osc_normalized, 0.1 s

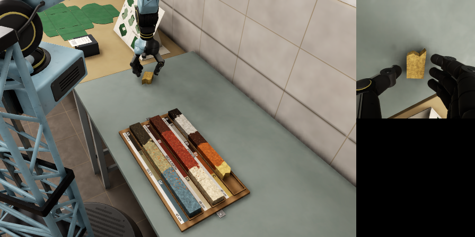R 693 -71 61, 0 1 -100, -20 98 1, 58, tips 0 -42 176, 30 39 178, 0 40 178, -30 40 178. Base. Camera -418 -575 889, 70 21 -69, 33 -94 4

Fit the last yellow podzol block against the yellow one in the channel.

[0.001, -0.001, -0.062, 0.000, 0.000, 0.000, 0.50, 0.000, 0.023, 0.000, 0.000, -0.019, 0.000, 0.000, -0.025, 0.000, 0.000, -0.023, 0.000, 0.000, 0.000, 0.000]
